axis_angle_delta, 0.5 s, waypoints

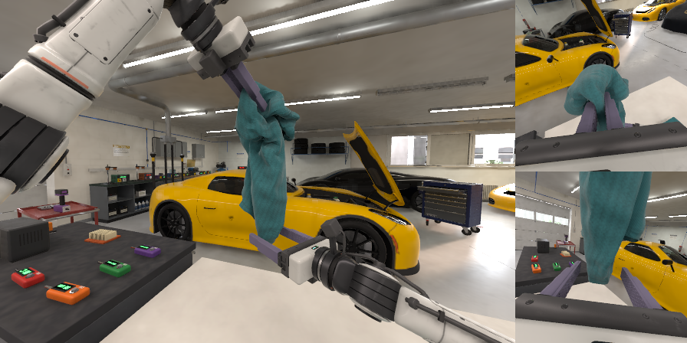R 597 190 381, 52 85 0, 85 -52 0, 90. L 558 205 722, 84 -22 -50, -26 -97 0, 15. Base. Head 23 3. Camera 154 36 580, 92 39 -5, 39 -92 0

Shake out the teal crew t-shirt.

right position: 0.4 0.9 -0.1; rotation: 0.05 -0.03 -1.00 0.3; gripper: 6.4
left position: 0.0 0.0 0.0; rotation: -0.12 -0.60 -0.79 0.2; gripper: 0.8
head: 0.0 0.1
